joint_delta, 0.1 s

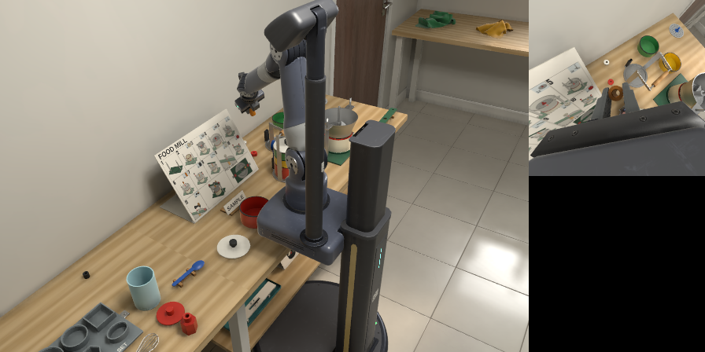R joints 21 17 107 -47 27 35, 466 -235 297, 40 -51 -76, -40 -85 35, 23. Torso joints 571. Base. Camera -600 1089 1182, 49 -64 -59, -81 -58 -5

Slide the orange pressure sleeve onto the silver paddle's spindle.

R590532421664554309477
